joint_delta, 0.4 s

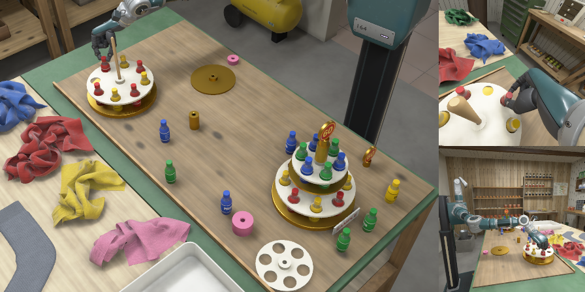R joints 60 67 -46 52 -128 58 -119, 602 -675 119, 32 12 -94, 35 -94 0, 5, tips 15 32 124, 16 60 125, 6 44 66, -10 42 58, -22 41 53. Torso joints 619. Base. Camera 1455 471 1193, -53 -42 -74, -62 79 0

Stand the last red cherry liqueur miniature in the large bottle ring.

R492497498495501490502495t500506499i501494498m500500500r500499501l500499501 B500500500
